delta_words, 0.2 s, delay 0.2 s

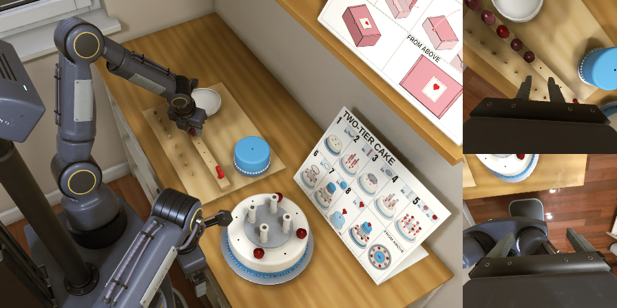R -101 906 415, 0 100 0, 47 0 -88, 110. L -136 1114 980, 10 97 20, 92 -1 -39, 34. Base. Camera 1238, -1 78 62, 100 1 0

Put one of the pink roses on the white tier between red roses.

R away 1 tipaway 0 L left 12 down 30 away 55 ccw 6 B500500500
